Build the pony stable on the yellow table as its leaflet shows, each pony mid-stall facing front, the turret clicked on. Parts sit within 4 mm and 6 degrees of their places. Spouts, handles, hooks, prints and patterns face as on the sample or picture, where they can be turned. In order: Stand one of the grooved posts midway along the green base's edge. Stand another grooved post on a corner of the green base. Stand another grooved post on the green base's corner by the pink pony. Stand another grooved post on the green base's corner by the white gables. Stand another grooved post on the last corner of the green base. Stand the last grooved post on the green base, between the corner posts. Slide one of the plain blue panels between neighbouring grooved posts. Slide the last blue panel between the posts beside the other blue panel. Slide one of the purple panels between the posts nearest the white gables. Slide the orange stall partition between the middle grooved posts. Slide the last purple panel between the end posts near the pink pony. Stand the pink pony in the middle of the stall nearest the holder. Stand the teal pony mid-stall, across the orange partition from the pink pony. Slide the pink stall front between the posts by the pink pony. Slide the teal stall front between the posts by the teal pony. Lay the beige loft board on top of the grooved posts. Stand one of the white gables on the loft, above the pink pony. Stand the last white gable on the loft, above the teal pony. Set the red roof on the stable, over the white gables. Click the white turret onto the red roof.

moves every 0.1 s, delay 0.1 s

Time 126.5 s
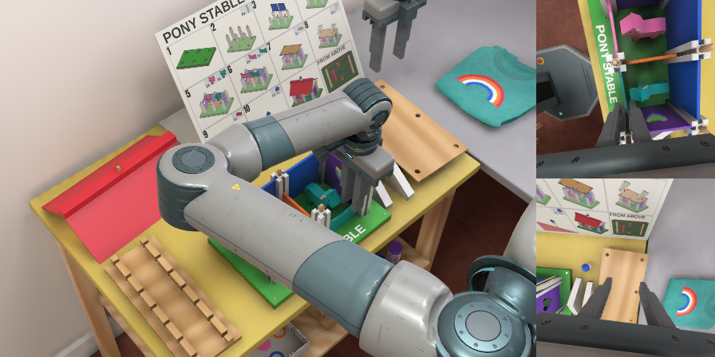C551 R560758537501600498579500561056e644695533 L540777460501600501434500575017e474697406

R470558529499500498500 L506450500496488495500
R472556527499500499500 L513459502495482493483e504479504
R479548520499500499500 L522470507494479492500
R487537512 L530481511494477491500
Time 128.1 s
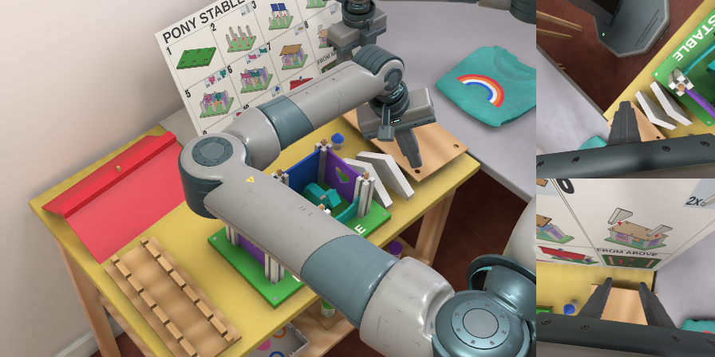C551 R547786549504600495579500561056e627708530 L572766476540592506408540498000e482703415

L532518518504476488500
L532518518505476489500
L531519518505476489500
L530519519506476490500
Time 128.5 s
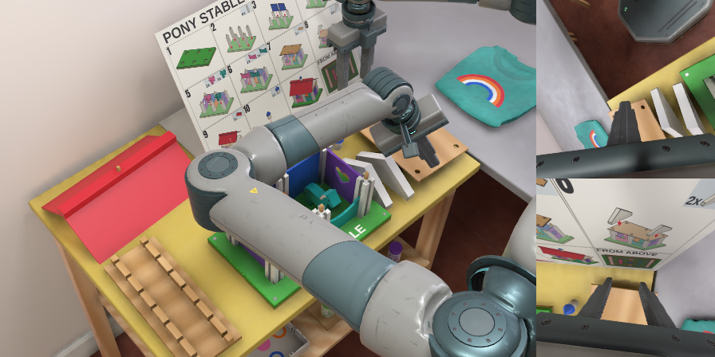C551 R547786549504600495579500561056e627708531 L580772481547587518416550479000e484713415

L528520520506476490500
L526520519506478491500
L522521517505484493500e518537500
L518519514
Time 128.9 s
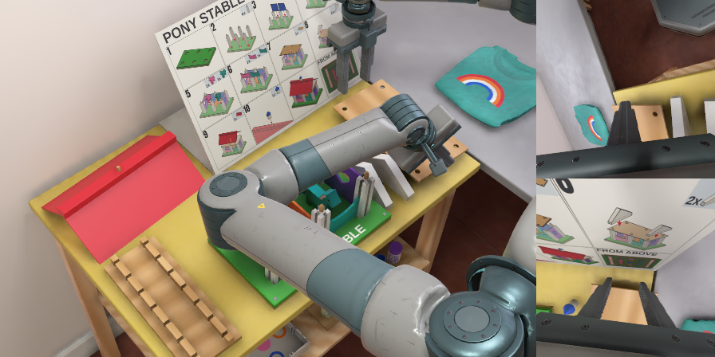C551 R547786549504600495579500561056e627708531 L591779488549579537431561460000e488725415

L511514509
hold
hold
hold
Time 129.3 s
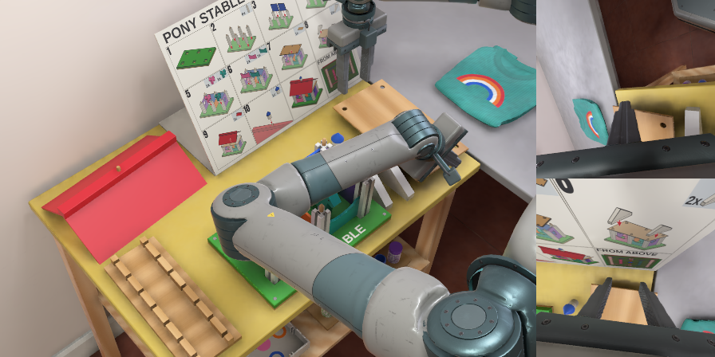C551 R547786549504600495579500561056e627708531 L595784492549576543437564457000e492732415

hold
R500509499 L500509499
R500519499500500499500 L500519499
R500524499 L500524499
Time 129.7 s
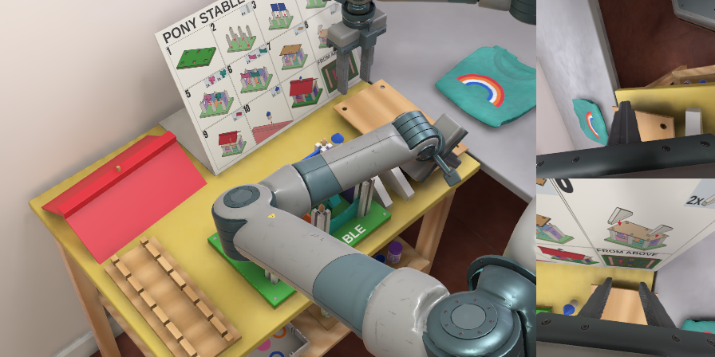C551 R547787549503600495579500561056e627709530 L595786492549576543437564457000e492732415

R500521499 L500521499
R502513497 L498513501
R504506495 L497507503
R505501493 L496502505
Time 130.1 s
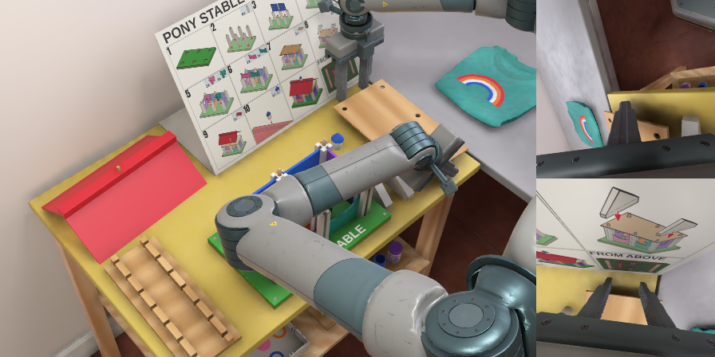C551 R547793549505600495579499561056e625712530 L595792492549576543437564457000e494737414

R505499494 L496499504
R504495494 L497495503
R503489495 L496489504500499501500
R503476495 L495475504e496483506
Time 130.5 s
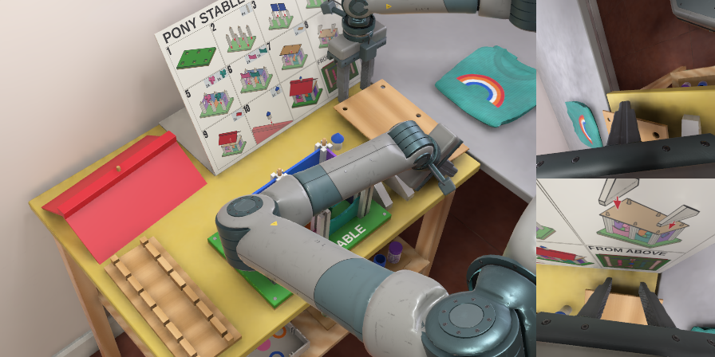C551 R548793549504600496579500561056e627712530 L595792493549576542437564457000e494737414

R503463495 L495461503e493473508
R505451496499503499500 L492449500501502501500e488463508
R508445497499507499500 L488443497501505501500e483459504
R510444497499513499500 L478443488501511501500e472453494
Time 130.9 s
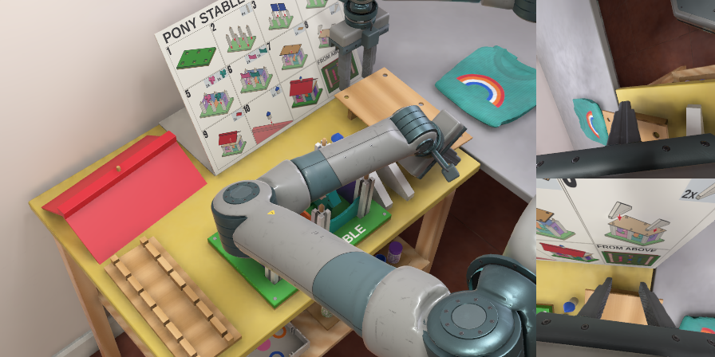C551 R548782549503600496580499560056e628708531 L594782492549577541436564457000e492731416

R511448494499518499500 L467447479501517500500e465455483
R509455487498522499500 L456453469501521500500
R505462480498524499500 L448460463501523500500
R502469473498524499500 L442467459502523500500
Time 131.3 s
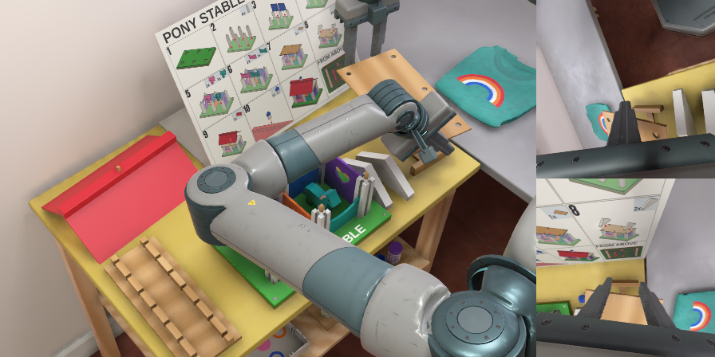C551 R551767549502600496590500544056e632701532 L586767485556577531430564469000e483717413

R499476467498524499500e500488501 L438473457502523500500
R498482463498524499500e500492500 L436479457502523500500e465493450
R496486459497524499500 L434484457502524500500e470497451
R496490456497524500500 L434487459502524500500e475496455
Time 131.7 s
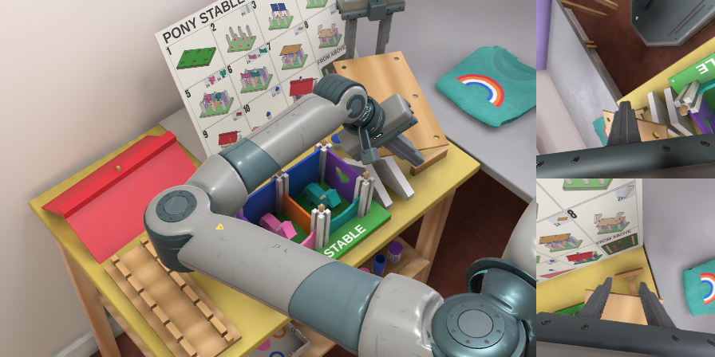C551 R550761543501600497597500523056e634697533 L570760472562577518424564485000e471713399

R495493454497524500500 L434491460502524500500
R495495451497524500500 L434493462502523500500
R494496449497524500500 L434494464502523500500
R494496447497524500500 L434495465502523500500
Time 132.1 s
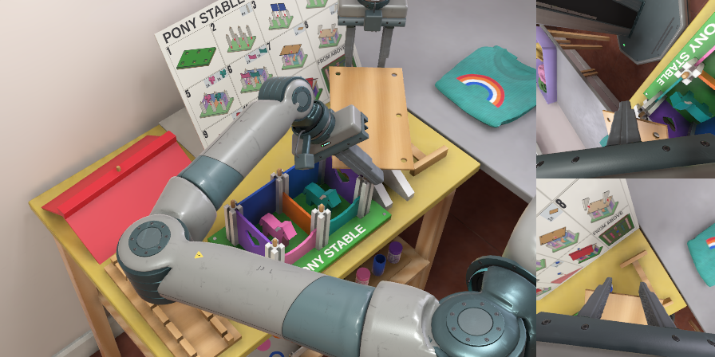C551 R549758532500600496600500497056e634696533 L550758459564577501423564506000e463712385

R493497445497524500500 L435495467502524500500e491494479
R492497443497524500500 L436496469502524500500e493492485
R491497441497524501500 L437496471501524500500
R490497440498524501500 L438496473501524500500
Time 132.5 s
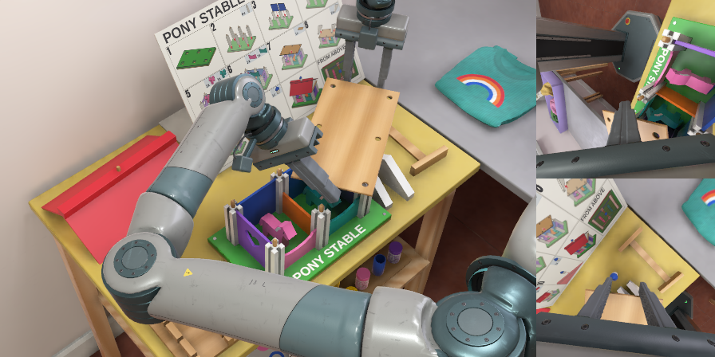C551 R547758516499600496595500468056e632696532 L527757446562577483428564528000e460711377

R489496438498524501500 L439496475501524500500
R488496436498524501500 L440496476501524499500e498484500
R487497435497524501500 L442497477501524499500e498472504
R486501434497524501500 L444500480502524499500e499466508
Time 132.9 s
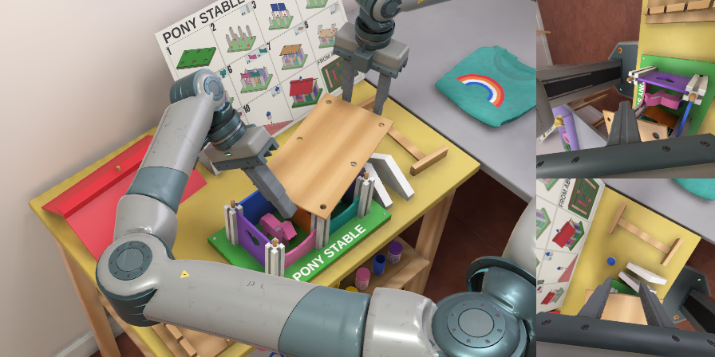C551 R545757500498600498583501444056e627696532 L507757437556576467438564545000e458708375

R486505436497523502500 L448504483502523500500e501466512
R489512450497518502500 L462511489502518500500e502473511
R492516466 L479515496e503481512
R495514481498505501500 L493513501e503489512
